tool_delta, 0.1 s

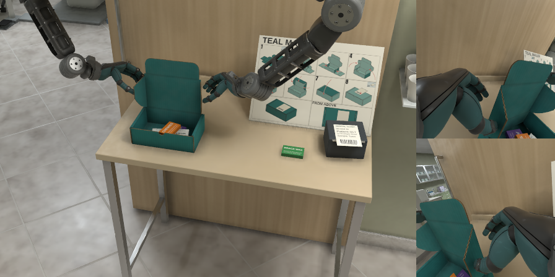R -12 855 1425, -76 63 14, 7 -13 99, 50, tips 15 15 124, 21 79 125, 4 79 125, -13 80 122. L -250 856 1485, 74 62 -25, -40 12 -91, 50, tips 15 -14 124, 21 -79 125, 4 -79 125, -13 -80 121. Base. Camera 1807, -1 59 81, 100 1 0

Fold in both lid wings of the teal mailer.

R509497511500500500499t500502500m500500500r500498500 L509503511500500500499t500498500i500500500m500500500r500502500 B500500500
